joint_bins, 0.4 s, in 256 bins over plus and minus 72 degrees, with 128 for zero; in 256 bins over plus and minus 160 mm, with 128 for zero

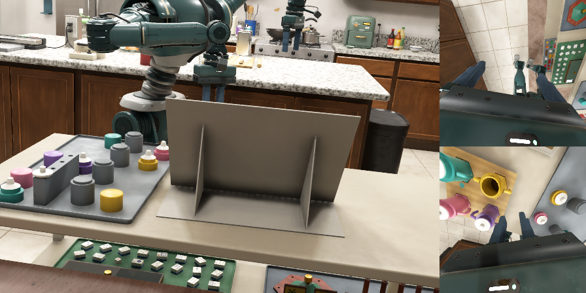R joints 71 76 -68 115 -94 95 75, 393 -359 180, 2 -2 -100, -59 -80 0, 28. L joints -22 127 34 117 123 -80 42, 372 282 310, 0 0 -100, 0 -100 0, 110. Torso joints 449. Base. Camera 1040 -1583 494, -43 85 -29, 88 47 8

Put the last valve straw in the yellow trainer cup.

121 153 129 126 130 116 108 64 128 128 128 128 128 128 128 255 128 128 128 128
